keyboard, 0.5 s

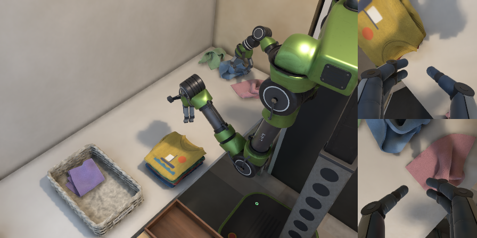R 338 1097 1438, 0 100 -1, 98 0 -19, 32, tips 0 -25 146, 12 24 147, -12 24 147. L 43 1034 1029, -1 100 1, -19 -1 98, 34, tips 0 26 145, 12 -25 147, -12 -25 146. Base. Camera 2050, 1 72 70, 100 -1 0

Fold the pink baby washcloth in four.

R> a2 w7 e2 x1 L> d25 f2 w14 e3
